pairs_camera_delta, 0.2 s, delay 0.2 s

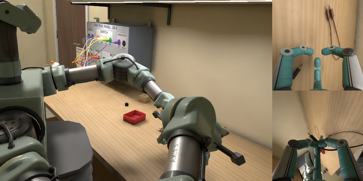R 187 139 612, 39 37 84, -86 46 20, 0, tips 0 -6 131, 9 3 134, -9 4 133. L 154 206 949, 14 59 80, 27 -80 54, 24, tips 0 20 133, 18 -10 132, -17 -10 133. Base. Camera 533, 5 -95 -31

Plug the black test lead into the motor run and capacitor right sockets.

R: position x=-11 y=-17 z=+51 rotation rx=+0.0 ry=-2.3 rz=-0.9 grip=-1 thumb thumb_x=+0 thumb_y=+6 thumb_z=-4 index index_x=-14 index_y=-7 index_z=-12 middle middle_x=+15 middle_y=-7 middle_z=-12 | L: position x=-22 y=-18 z=+50 rotation rx=+0.2 ry=-2.2 rz=-0.6 thumb thumb_x=+0 thumb_y=+0 thumb_z=+0 index index_x=+0 index_y=+0 index_z=+0 middle middle_x=+0 middle_y=+1 middle_z=+0 | base forward=-2 left=-28 turn_left=-1.9
